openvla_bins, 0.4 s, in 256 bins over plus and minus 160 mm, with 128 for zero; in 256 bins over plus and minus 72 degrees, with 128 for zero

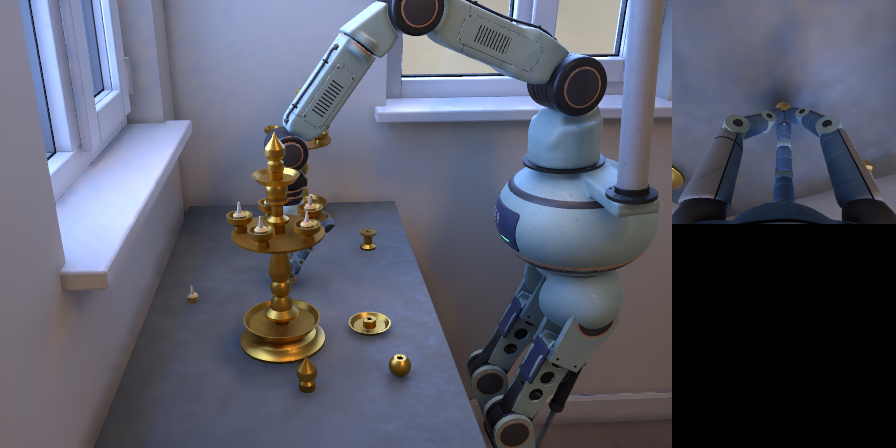R -93 91 1367, 1 92 40, -86 21 -46, 2, tips 0 -9 146, 8 4 147, -8 4 147. Base. Camera 648, -1 -92 -39

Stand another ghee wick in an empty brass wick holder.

122 73 134 128 141 134 0 128 128 128 128 128 128 128 128 128 128 128 128
